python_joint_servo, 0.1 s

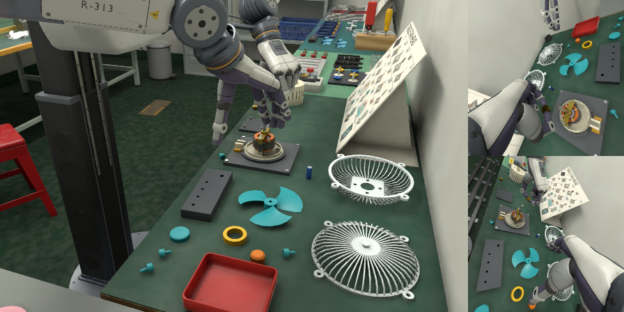R joints 108 75 -118 118 105 -44 -27, 458 -259 193, 0 -1 -100, 49 87 -1, 96, tips 15 -12 123, 21 106 124, 4 106 125, -13 107 122, -28 104 102. L joints 90 35 -108 124 46 -54 64, 445 15 140, 0 0 -100, -75 66 0, 5, tips 18 -32 106, 18 -60 108, 7 -44 66, -10 -42 59, -21 -40 54. Torso joints 729. Base. Camera 628 -820 459, -28 83 -48, 95 32 0
right.servo_j([1.881, 1.313, -2.054, 2.057, 1.827, -0.776, -0.467])
right.gripper.move(0.096)
right.move_thumb(0.015, -0.012, 0.123)
right.move_index(0.021, 0.106, 0.124)
right.move_middle(0.004, 0.106, 0.125)
right.move_ring(-0.013, 0.107, 0.122)
right.move_little(-0.028, 0.104, 0.102)
left.servo_j([1.562, 0.609, -1.883, 2.159, 0.798, -0.942, 1.112])
left.gripper.move(0.005)
left.move_thumb(0.018, -0.032, 0.106)
left.move_index(0.018, -0.060, 0.108)
left.move_middle(0.007, -0.044, 0.066)
left.move_ring(-0.010, -0.042, 0.059)
left.move_little(-0.021, -0.040, 0.054)
torso.move(0.729)
base.move(0.000, 0.000, 0.000)

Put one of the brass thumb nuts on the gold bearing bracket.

right.servo_j([1.881, 1.312, -2.054, 2.059, 1.825, -0.776, -0.463])
left.servo_j([1.510, 0.509, -1.873, 2.120, 0.754, -0.942, 1.117])
left.gripper.move(0.003)
left.move_thumb(0.017, -0.032, 0.106)
left.move_index(0.019, -0.057, 0.106)
left.move_ring(-0.010, -0.042, 0.058)
